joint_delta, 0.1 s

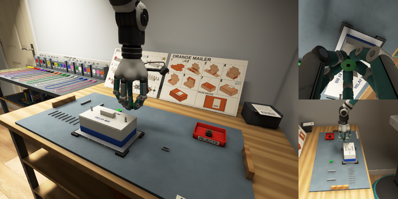R joints 11 34 105 0 40 -147, 578 -99 138, 0 0 -100, -72 69 -1, 19, tips 0 -17 146, 17 -6 146, 10 14 146, -11 14 146, -17 -5 146. Torso joints 796. Base. Camera 166 -254 338, 90 21 -38, 25 -97 5

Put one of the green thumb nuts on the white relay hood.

R499472552500478346485t500512494i483506490m489485489r511488491l518504489 B500500500
